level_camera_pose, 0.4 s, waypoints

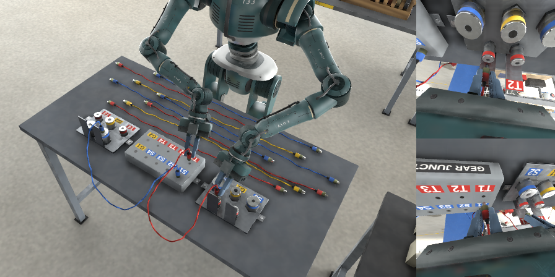R -37 968 794, -18 77 -62, 96 1 -27, 15. L 62 968 640, -43 78 -46, 72 -1 -69, 16. Base. Camera 1069, 2 74 67, 100 -3 0
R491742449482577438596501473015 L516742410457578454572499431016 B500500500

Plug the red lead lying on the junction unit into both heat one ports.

R491747449482577438596501473000 L515747410457577454572499431000
